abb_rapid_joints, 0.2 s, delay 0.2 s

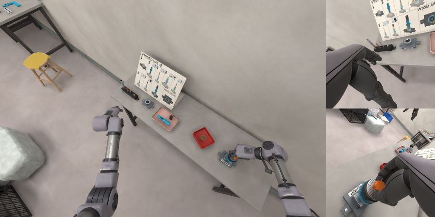R joints -3 37 71 78 -72 -96, 328 -450 137, -1 -1 -100, 31 95 -1, 20, tips 15 28 124, 22 63 125, 5 65 125, -12 43 56, -28 40 51. L joints 15 -1 76 -1 -54 0, 571 262 216, 0 0 -100, -100 0 0, 96, tips 15 12 123, 26 -105 124, 5 -106 125, -16 -106 122, -40 -102 103. Torso joints 741. Base. Camera 223 -2 1033, 45 -2 -89, -4 -100 0
T_ROB_R: MoveAbsJ [-3.0,36.9,71.1,77.7,-72.0,-95.7], vmax, fine, tool0;
T_ROB_R: g_MoveTo 20.4;
T_ROB_R: Set_thumb [15.1,28.5,123.8];
T_ROB_R: Set_index [21.9,63.2,125.1];
T_ROB_R: Set_middle [5.0,64.5,124.7];
T_ROB_R: Set_ring [-11.8,43.0,55.6];
T_ROB_R: Set_little [-27.8,40.3,51.0];
T_ROB_L: MoveAbsJ [14.8,-1.1,75.9,-1.1,-53.7,0.3], vmax, fine, tool0;
T_ROB_L: g_MoveTo 96.0;
T_ROB_L: Set_thumb [15.0,12.0,123.1];
T_ROB_L: Set_index [25.9,-105.4,124.4];
T_ROB_L: Set_middle [5.0,-106.2,125.3];
T_ROB_L: Set_ring [-16.1,-106.3,121.7];
T_ROB_L: Set_little [-39.7,-102.0,103.2];
Set_torso [740.7];
Set_base [0.0,0.0,0.0];

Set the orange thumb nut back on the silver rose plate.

T_ROB_R: MoveAbsJ [-20.3,35.6,88.3,59.6,-36.3,-38.9], vmax, fine, tool0;
T_ROB_R: g_MoveTo 5.4;
T_ROB_R: Set_thumb [16.8,52.0,115.9];
T_ROB_R: Set_index [20.9,51.1,121.3];
T_ROB_R: Set_middle [5.0,51.6,119.9];
T_ROB_R: Set_ring [-11.6,42.4,56.0];
T_ROB_R: Set_little [-27.4,39.8,51.2];
T_ROB_L: MoveAbsJ [14.8,-1.1,76.0,-1.3,-53.7,0.4], vmax, fine, tool0;
Set_base [0.0,-0.2,0.0];
